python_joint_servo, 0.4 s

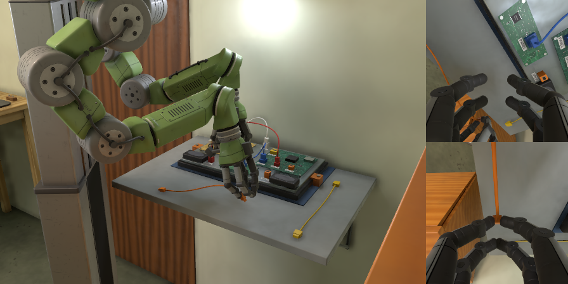R joints -34 -57 76 82 20 -115 14, 363 -105 87, 28 -20 -94, 57 82 0, 4, tips 19 -9 144, 18 11 145, -18 3 145, -18 -5 145. L joints -22 -48 69 95 63 -142 -79, 336 63 135, 6 -15 -99, 94 35 0, 27, tips 18 22 146, 18 -22 147, -18 -21 146, -18 21 146. Torso joints 829. Base. Camera 257 -1045 618, 2 92 -38, 100 -2 0
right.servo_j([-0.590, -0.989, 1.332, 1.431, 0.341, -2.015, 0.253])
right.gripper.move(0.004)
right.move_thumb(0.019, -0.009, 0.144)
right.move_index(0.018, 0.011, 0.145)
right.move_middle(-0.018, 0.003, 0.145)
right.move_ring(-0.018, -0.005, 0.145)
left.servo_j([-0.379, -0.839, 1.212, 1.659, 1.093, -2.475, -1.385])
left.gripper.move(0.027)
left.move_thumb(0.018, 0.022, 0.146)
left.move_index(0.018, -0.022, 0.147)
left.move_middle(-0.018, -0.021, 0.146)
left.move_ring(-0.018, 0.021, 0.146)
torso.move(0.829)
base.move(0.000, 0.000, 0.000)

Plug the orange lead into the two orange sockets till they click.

right.servo_j([-0.375, -0.780, 1.406, 1.202, 0.610, -2.139, 0.033])
right.gripper.move(0.000)
right.move_thumb(0.019, 0.029, 0.114)
right.move_index(0.018, -0.041, 0.096)
right.move_middle(-0.018, -0.047, 0.090)
right.move_ring(-0.018, 0.045, 0.092)
left.servo_j([-0.414, -0.854, 1.126, 1.738, 1.206, -2.492, -1.738])
left.gripper.move(0.028)
left.move_ring(-0.018, 0.022, 0.146)
